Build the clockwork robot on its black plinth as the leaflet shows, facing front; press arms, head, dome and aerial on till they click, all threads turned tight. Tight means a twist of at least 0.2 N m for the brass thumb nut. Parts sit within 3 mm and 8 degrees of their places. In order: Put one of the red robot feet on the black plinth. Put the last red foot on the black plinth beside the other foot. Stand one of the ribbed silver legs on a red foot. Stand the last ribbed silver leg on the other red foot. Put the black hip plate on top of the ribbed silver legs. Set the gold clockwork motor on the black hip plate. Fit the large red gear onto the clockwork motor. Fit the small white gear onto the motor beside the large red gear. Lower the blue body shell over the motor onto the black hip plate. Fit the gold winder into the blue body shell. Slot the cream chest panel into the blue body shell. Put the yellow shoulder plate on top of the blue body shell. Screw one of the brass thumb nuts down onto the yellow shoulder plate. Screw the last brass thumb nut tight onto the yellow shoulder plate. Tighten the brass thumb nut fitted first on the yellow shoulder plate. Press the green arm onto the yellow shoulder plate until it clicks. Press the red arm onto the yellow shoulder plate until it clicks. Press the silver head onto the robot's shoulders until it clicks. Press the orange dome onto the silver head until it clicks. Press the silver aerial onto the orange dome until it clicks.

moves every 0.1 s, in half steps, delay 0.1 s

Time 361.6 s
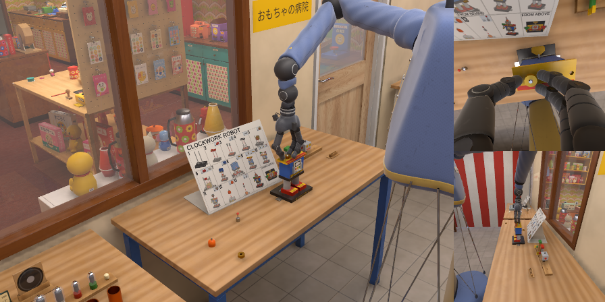C525 R554696668500600500585500552022t500477677i515522678m485521678e613558741

Rt500505500i500496500m500495500
Rt500502500m500495500
Rt500500499i500496501m500500499
Rt500509496i500495498m500494497
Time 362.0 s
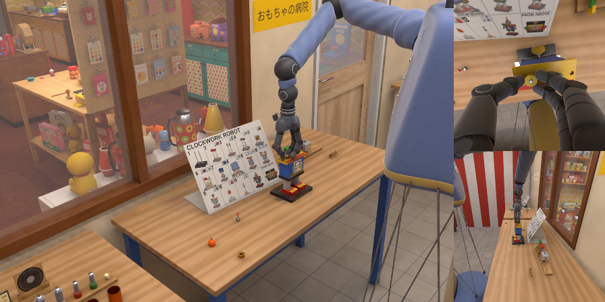C525 R554696669500600500585500552016t500479677i515519678m485517678e613558741

Rt500521491i500487494m500486494
Rt500530485i500480490m500479491
R502500498500504500500t500530485i500479491m500479491
R502500498500518500500e502498500
R502502498500532500500
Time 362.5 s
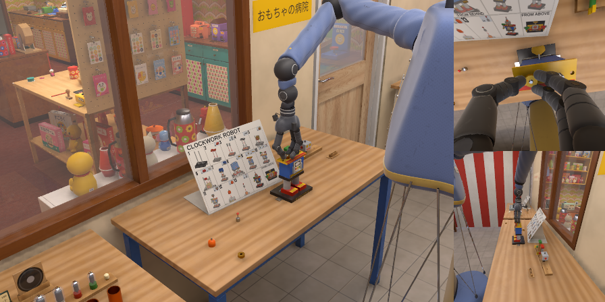C525 R554696668500600500587500549011t500482676i515517677m485515677e613558741

R502502498500536500500
R502502498500540500500t500528486
R502502498500550500500
R502502498500558500500e502506500
